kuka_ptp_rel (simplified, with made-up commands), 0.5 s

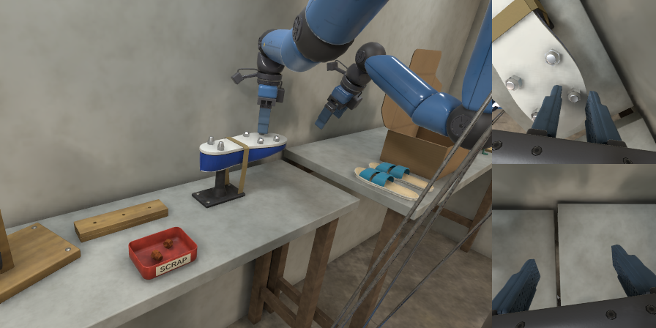R joints 25 -10 122 0 -84 156, 432 -383 193, 43 -21 -88, -7 -98 20, 94. L joints -41 45 44 0 -89 -103, 536 -176 171, 0 0 -100, 60 -80 0, 33. Torso joints 760. Camera 36 544 431, 55 -73 -40, -77 -64 10

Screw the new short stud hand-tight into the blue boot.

L: PTP_REL {A1 0.00, A2 -13.32, A3 33.05, A4 -0.22, A5 -8.04, A6 -0.06}
L: GRIP(69.6)
